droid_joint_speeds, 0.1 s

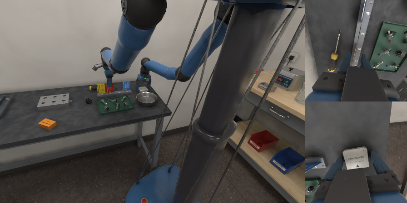R joints -8 19 73 -2 -84 18, 578 -156 19, 13 -2 -99, -18 -98 0, 88. L joints -12 41 49 0 -90 -94, 648 91 85, -1 0 -100, -96 27 1, 32. Torso joints 786. Base. Camera -306 490 608, 63 -55 -54, -61 -79 8

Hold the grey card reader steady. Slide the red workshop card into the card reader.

[0.00, 0.02, -0.08, 0.00, 0.05, 0.00, 0.06, 0.00, 0.02, -0.04, 0.00, 0.02, 0.00, 0.66, 0.000, 0.000, 0.000, 0.00]
